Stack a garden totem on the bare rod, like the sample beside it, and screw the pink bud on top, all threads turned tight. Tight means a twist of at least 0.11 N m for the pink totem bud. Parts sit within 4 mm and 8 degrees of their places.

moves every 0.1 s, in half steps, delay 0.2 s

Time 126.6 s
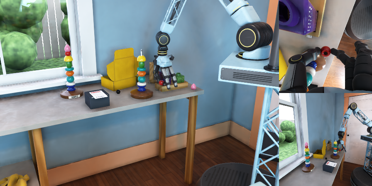C520 R535634689500600504561503421029t500473676i530599675m500526677r470599675e590466679

R483386469499494499500
R473388468
R465390467499496499500
R461392466497494500500
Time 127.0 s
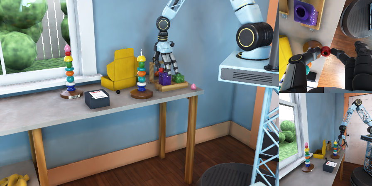C520 R532614684500600504563503423029t500473676i530599675m500526677r470599675e603454669

R453394469
R446398471500496500500
R434404478500496500500
R423414486500494500500
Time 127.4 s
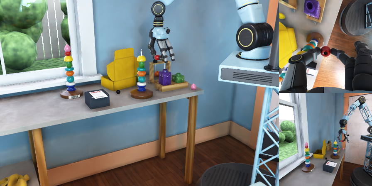C520 R524593678500600504566503425029t500473676i530599675m500526677r470599675e609447660

R411436503
R401466519
R408490527
R432506527
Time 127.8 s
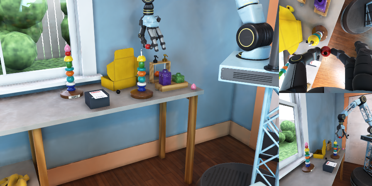C520 R504579678500600504568502426029t500473676i530599675m500526677r470599675e604449661

R461508517
R484506509
hold
hold
